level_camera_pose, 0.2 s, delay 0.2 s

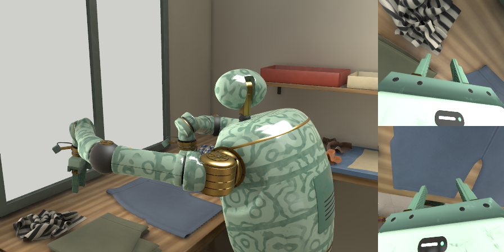R -9 563 1400, 0 100 0, 14 0 99, 71. L -397 562 1339, -14 99 2, 14 0 99, 49. Base. Camera 685, 0 25 97, 100 1 0
R498641600500600500514500599071 L401640585486599502514500599049 B500500500

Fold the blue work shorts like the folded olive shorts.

B507388393
